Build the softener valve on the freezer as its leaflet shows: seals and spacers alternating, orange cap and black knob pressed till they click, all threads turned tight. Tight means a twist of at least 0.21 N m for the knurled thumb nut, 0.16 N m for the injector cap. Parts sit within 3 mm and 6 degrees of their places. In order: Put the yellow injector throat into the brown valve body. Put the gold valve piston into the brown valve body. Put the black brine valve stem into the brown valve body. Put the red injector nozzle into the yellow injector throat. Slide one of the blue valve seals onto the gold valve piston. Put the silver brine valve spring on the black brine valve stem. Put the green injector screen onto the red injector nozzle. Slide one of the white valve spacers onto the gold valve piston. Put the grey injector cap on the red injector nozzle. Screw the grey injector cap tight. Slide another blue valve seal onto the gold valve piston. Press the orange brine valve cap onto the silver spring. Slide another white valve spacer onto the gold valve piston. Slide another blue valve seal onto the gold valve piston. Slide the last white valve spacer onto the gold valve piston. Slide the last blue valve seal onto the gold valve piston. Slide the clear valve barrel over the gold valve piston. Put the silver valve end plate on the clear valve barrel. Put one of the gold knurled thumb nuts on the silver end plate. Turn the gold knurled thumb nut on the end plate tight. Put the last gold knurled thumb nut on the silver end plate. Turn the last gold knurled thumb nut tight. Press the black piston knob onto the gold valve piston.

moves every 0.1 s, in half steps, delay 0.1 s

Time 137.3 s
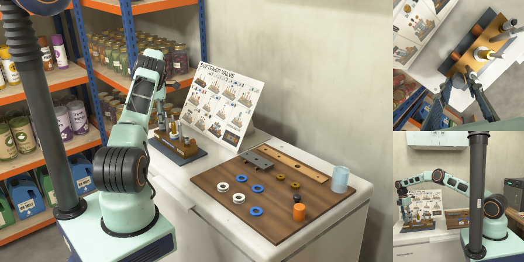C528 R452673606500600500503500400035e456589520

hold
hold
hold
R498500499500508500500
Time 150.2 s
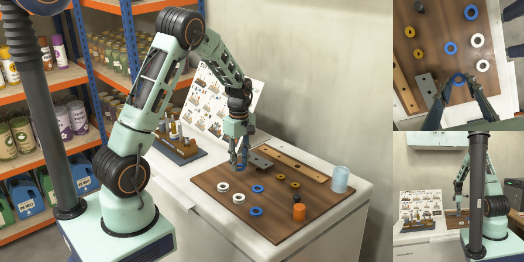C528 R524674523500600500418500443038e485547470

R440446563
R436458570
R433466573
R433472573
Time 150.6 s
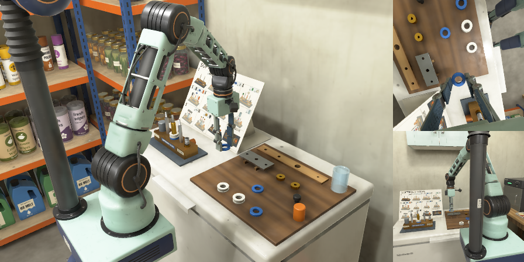C528 R512661537500600500418500443038e477544472

R431472573
R431472573
R432472575
R433472573
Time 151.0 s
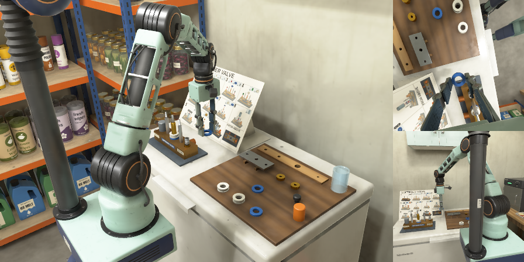C528 R497655553500600499418500443038e472546479

R433472573
R432470575
R433472573
R432474572
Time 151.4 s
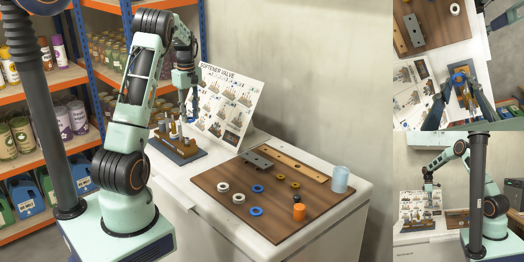C528 R482648569500600499418500443038e468550488

R433486570
R443500563
R463518542
R481528520
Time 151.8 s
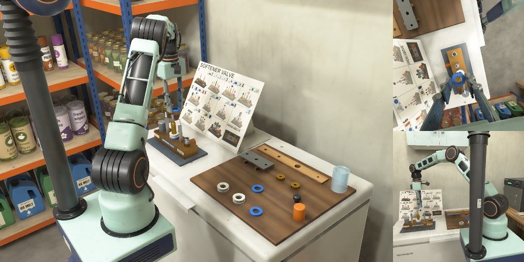C528 R468645584500600499418500443038e463559499

R495520507
R500506500
hold
hold
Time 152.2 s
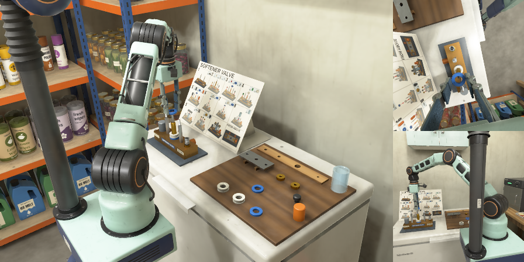C528 R466649587500600500418500442038e462561502

hold
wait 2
R500518500
R502536501
R502544501
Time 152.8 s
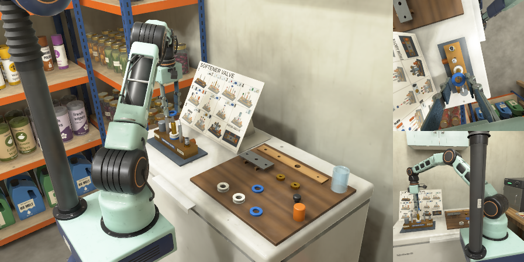C528 R466651587500600500418500442038e462561502

R500542500
R501530498
R500520500
R500524500
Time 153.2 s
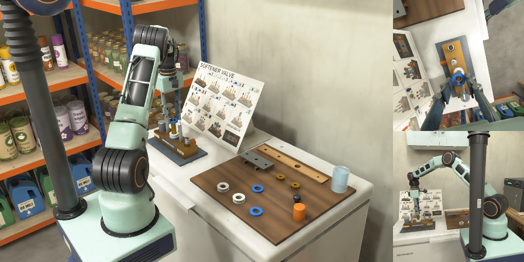C528 R466659587500600500418500442038e463564504

R500534500
R500542500
R500544500
R498538499
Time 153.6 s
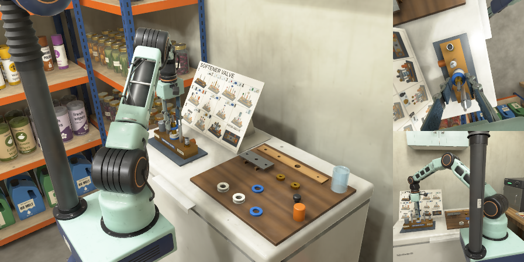C528 R466667587500600500418500442038e463566505

R498526499
R500510500
hold
hold
R500502500500500500515
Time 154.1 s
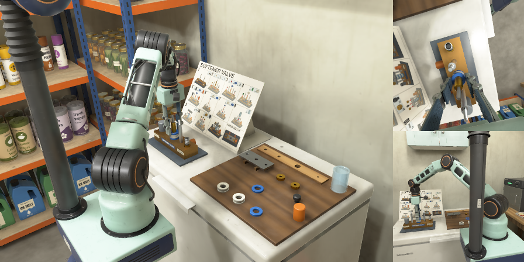C528 R466672587500600500418500442038e463568507

hold
hold
hold
hold
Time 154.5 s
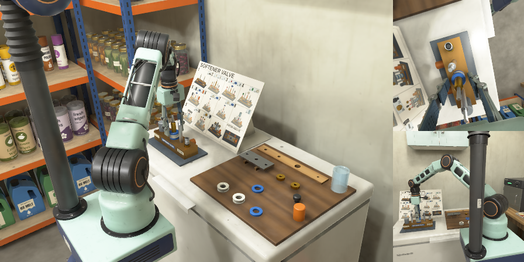C528 R466672587500600500418500442054e464568507

hold
R500488500
R500468500
R500442500
R500418500
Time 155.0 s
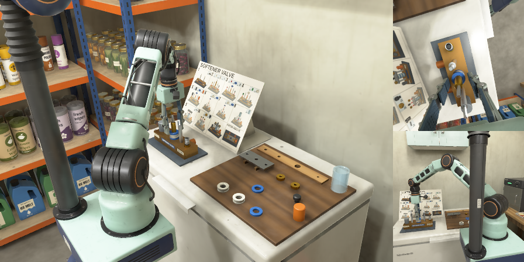C528 R466669587500600500418500442054e463567506

R501402498
R502396497
R517414480
R542450451
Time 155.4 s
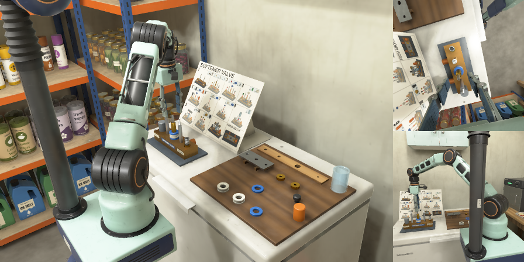C528 R466648587500600500418500442054e462560501

R560482430
R567504420
R566516417
R566520417
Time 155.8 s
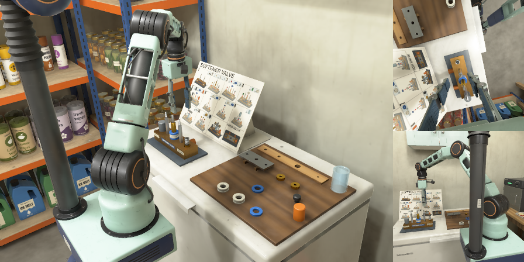C528 R477642573500600501418500442054e466551489

R568520418
R569520417
R568518418
R567518420
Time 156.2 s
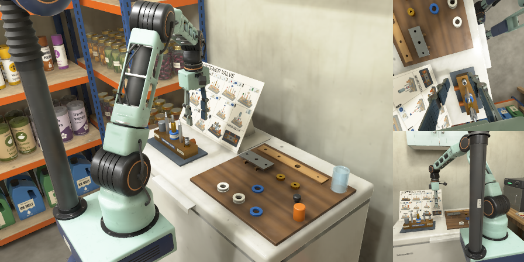C528 R492647554500600501418500443054e470544476

R568520418
R566520417
R567518420
R567518420
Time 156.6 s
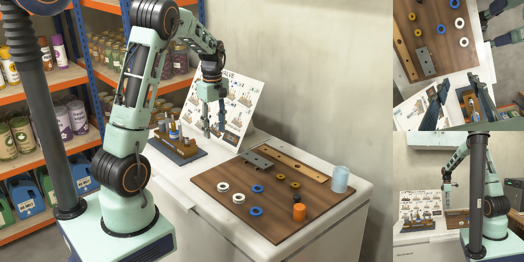C528 R507651536500600500418500442054e472540467

R568520418
R568520418
R566520417
R568520418
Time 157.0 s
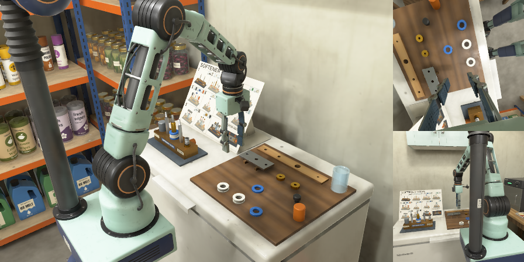C528 R522656518500600500418500442054e475539460

R568520418
R568520418
R566520417
R569520417e526508484
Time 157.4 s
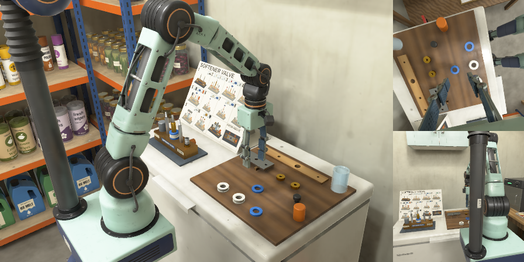C528 R537660500499600500418500442054e481540455

R567518420
R567520420
R568520418
R564522423
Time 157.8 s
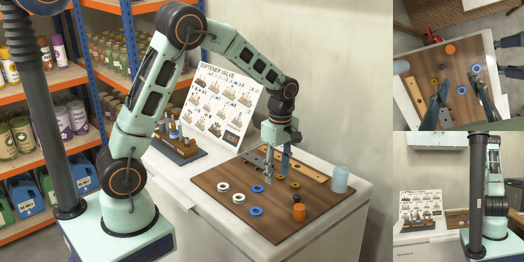C528 R551664481499600500418499442054e488543451

R550524437
R532526459
R518520478
hold
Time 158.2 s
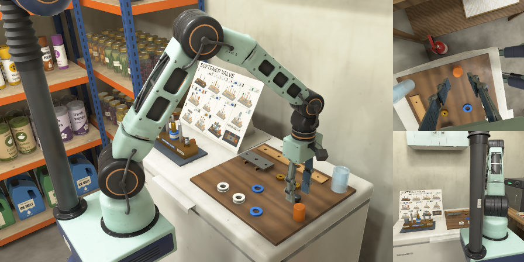C528 R562670468499600500418499442054e496547447

hold
hold
R500500500
hold
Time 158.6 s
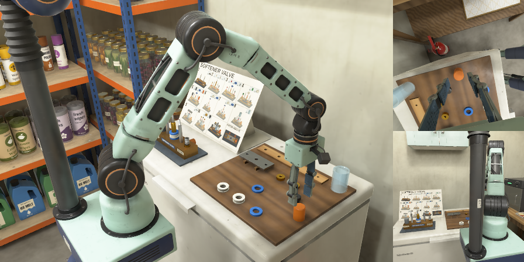C528 R563671467500600500418500442053e497547447

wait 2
R500516500500500500497
R501530498
R501540498
R501540498
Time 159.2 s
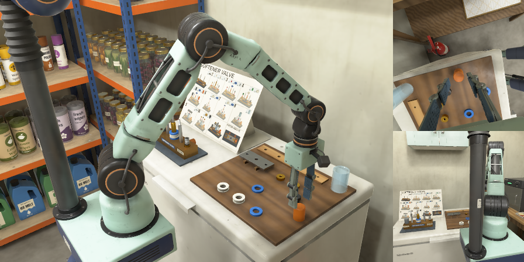C528 R563674466500600500418499442051e499549447

R498538499
R500530500
R500516500
hold
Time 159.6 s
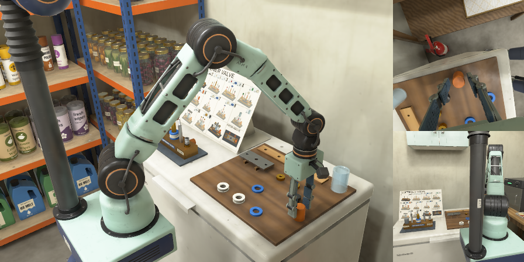C528 R563682466500600500418499442051e503552448

hold
hold
R500500500500500500460
R500500500500500500460
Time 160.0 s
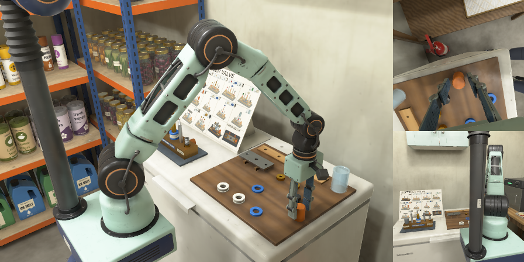C528 R563683466500600500418500442051e503552448

R500500500500500500460
R500500500500500500460
R500500500500500500490
R500500500500500500490
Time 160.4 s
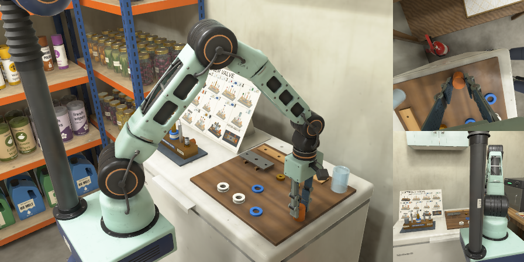C528 R563683466500600500418500442033e503552448

R500496500500500500490
R499480502
R494462508
R474452530
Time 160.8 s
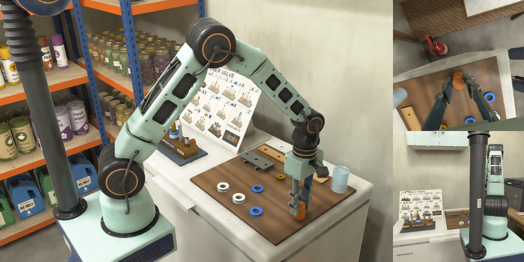C528 R563680467500600500418500442032e502551448

R453454555
R442466571
R433480580
R431486583
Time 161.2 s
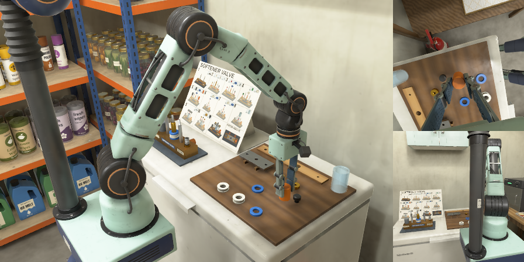C528 R553671479501600500418500443032e493545451

R431488583
R429488582
R432486582
R432486582
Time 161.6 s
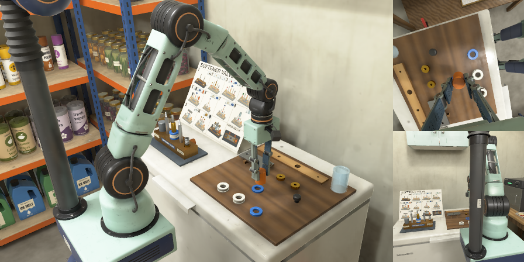C528 R537668498500600499418500443032e485542457

R429488582
R430488581
R431486583
R430486585
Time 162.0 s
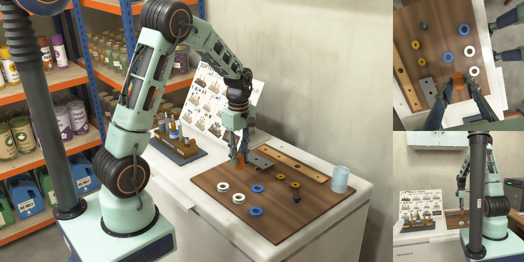C528 R522665516500600500418500443032e479541463

R432488582
R431488583
R432488582e477508540
R431488583e475510541
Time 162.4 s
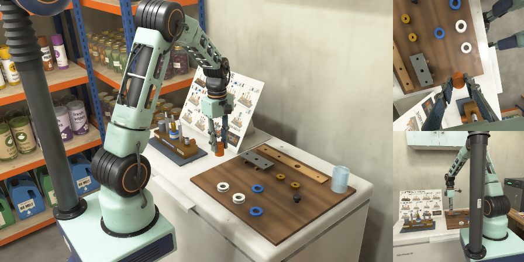C528 R507662535500600499418500442032e475542470

R429488582e481514540
R432488582
R432486582
R434490578
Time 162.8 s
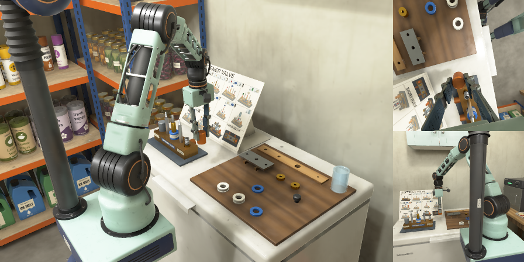C528 R492660553500600499418500443032e470546480

R438494574
R453504555
R471512534
R487510515
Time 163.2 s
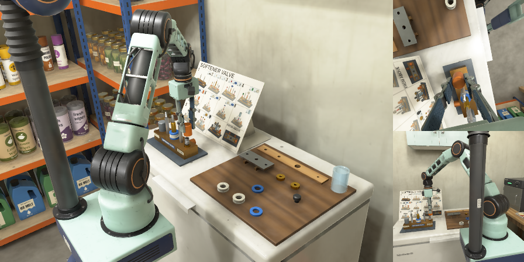C528 R480659567500600499418500442032e467551489

hold
hold
hold
hold
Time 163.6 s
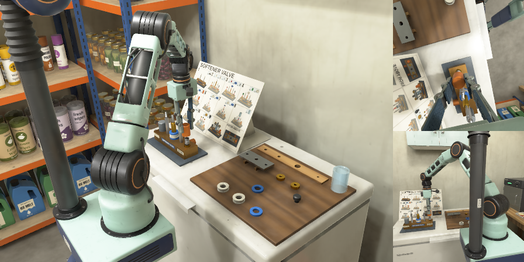C528 R479660568500600500418500442032e466552491

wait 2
R500510500
R501520498
R501520498
R500516500
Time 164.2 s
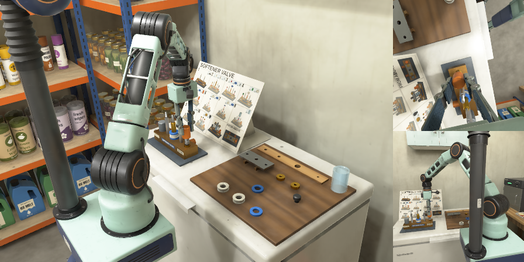C528 R479663568500600500418500442032e467553491

R500522500
R500532500
R500530500
R500524500
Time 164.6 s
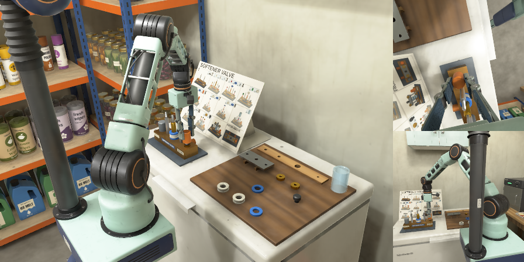C528 R479669568500600500418500442032e467554493

R500516500
R500514500
R500512500
R500514500
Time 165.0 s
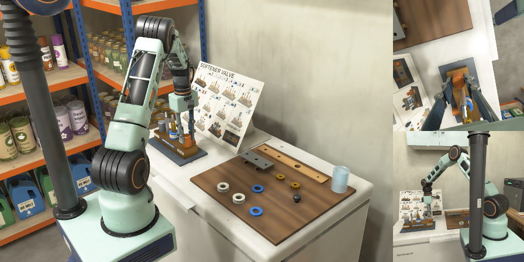C528 R479672568500600500418500442032e468556495

R500514500
R500518500
hold
hold
R501510498
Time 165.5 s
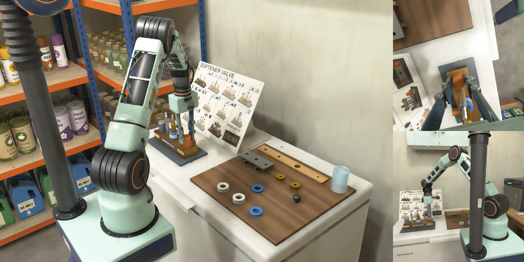C528 R479673568500600500418500442032e468556495

R501504498
R501498498
R501492498
hold
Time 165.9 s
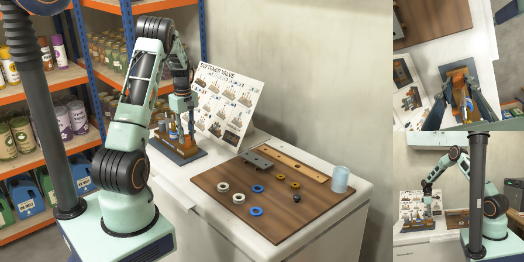C528 R479673568500600500418500442032e468556495

hold
R501492498498500499524
hold
hold
hold
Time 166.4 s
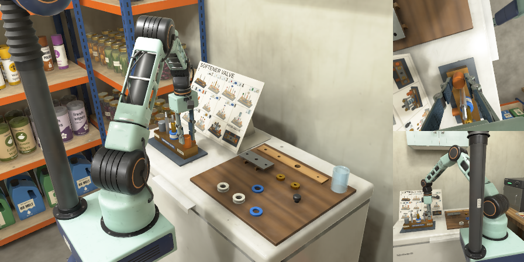C528 R479672568500600500418500443040e468556495

hold
R499500502
R499490502
R500472500
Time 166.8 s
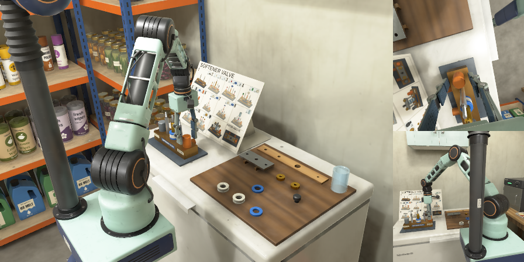C528 R479672568500600500418500443057e468556495

R501446498
R502422497
R512430476
R529464442
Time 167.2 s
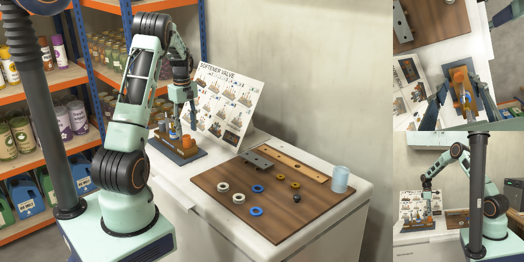C528 R479660568500600500418500442057e466552490

R542498417
R545522412
R547534410
R547536410
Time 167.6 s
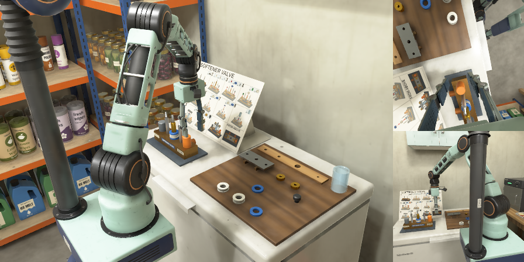C528 R487658552500600500418500443057e467544479

R544534414
R544534414500500500500
R545534412
R545534412
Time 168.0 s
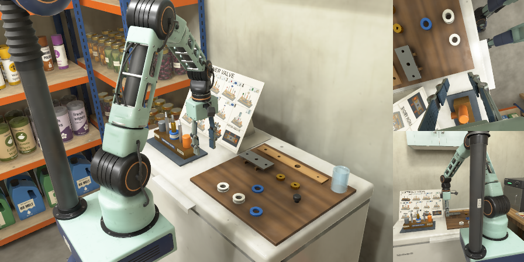C528 R497666533500600500418500442057e470541470

R546534415
R541534421
R532534434
R520532458
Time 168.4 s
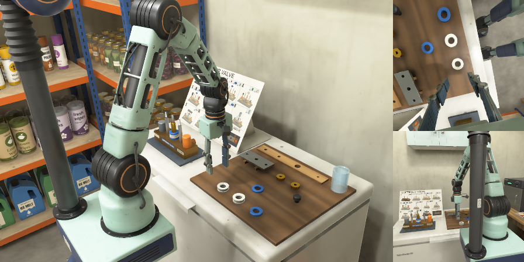C528 R507674514500600501418500442057e474540464

R512524479
R506510492
hold
hold
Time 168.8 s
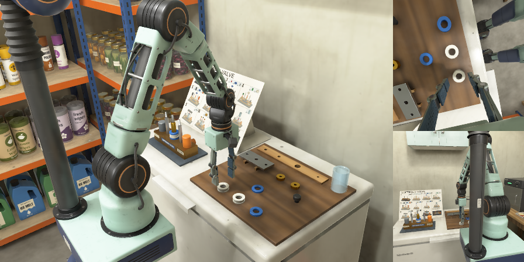C528 R510679508500600500418500442057e477541464

hold
hold
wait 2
R499520502
R499536502
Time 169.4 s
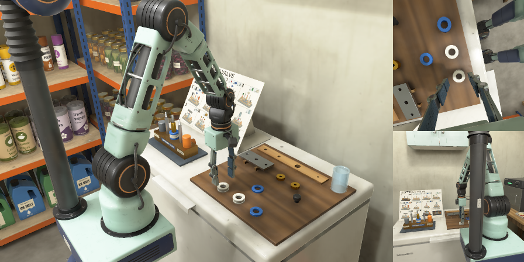C528 R510678508500600500418500442057e476540464

R499540502
R497536500
R497522500
hold
